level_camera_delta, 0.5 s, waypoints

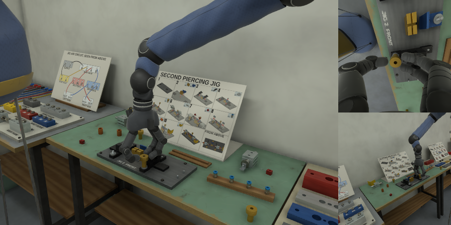R -76 462 827, 0 100 -1, 77 1 63, 29, tips 0 -26 158, 15 25 160, -15 25 160. Base. Camera 521, 1 34 94, 100 -2 0

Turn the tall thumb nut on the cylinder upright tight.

R500500500500505500489t500504500i500493500m500495500 B500500500
